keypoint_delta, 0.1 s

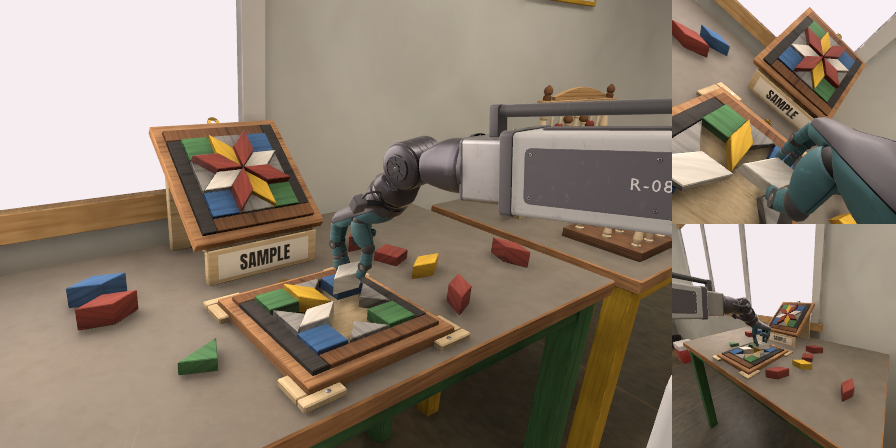R 39 356 781, 0 100 0, -59 -1 80, 33, tips 15 19 122, 23 67 123, 6 67 123, -8 28 64, -17 31 57. Base. Camera 1281, 2 34 94, 100 -5 0

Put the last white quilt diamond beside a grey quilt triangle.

R500500502492500511510500488t502515496i499492498m500491497r500500499l500500501 B500500500
